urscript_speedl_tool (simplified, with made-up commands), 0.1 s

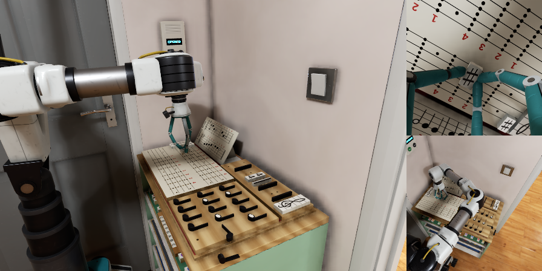R -101 397 945, 2 100 -3, -41 4 91, 13, tips 0 -20 199, 5 8 196, -4 8 196. Base. Camera 1249, -2 34 94, 100 5 0

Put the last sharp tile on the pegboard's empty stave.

speedl(in_tool([0.097, 0.224, -0.007, 0.00, 0.00, 0.00]), a=5)
rq_move(255)
set_thumb([0.000, 0.000, 0.000])
set_index([0.000, 0.000, 0.000])
set_middle([0.000, 0.000, 0.000])
set_base([0.000, 0.000, 0.00])
